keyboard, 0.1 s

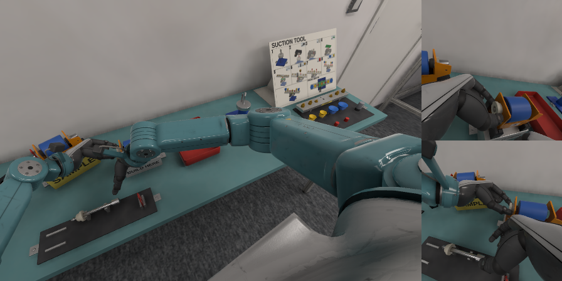R -278 496 277, -42 75 -51, -35 38 85, 25, tips 14 19 124, 16 75 126, 6 43 74. L -307 479 390, 82 49 31, 44 -19 -88, 13, tips 15 -27 124, 15 -66 125, 6 -45 62. Base. Head -33 48. Camera 584, 0 74 67, 100 0 0

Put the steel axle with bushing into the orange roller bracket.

R> a10 f3 s6 l1 x2 L> x13
